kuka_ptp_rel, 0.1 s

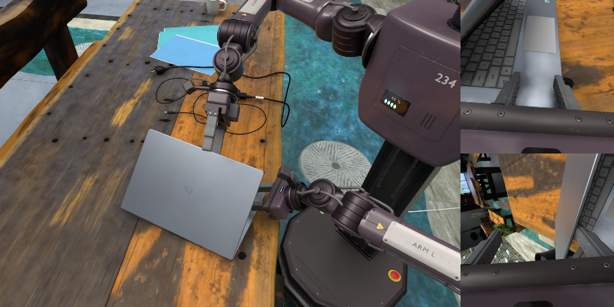R joints 70 93 -72 128 -33 4 -3, 489 -241 197, 62 54 -56, -43 -37 -83, 110. L joints 53 27 -90 107 -14 -29 -116, 414 -175 27, 38 -75 -54, -89 -45 0, 50. Torso joints 644. Camera 772 177 728, -43 -53 -73, -79 61 2

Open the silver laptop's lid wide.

R: PTP_REL {A1 1.08, A2 -2.64, A3 1.49, A4 -1.33, A5 -1.92, A6 -0.94, A7 1.34}
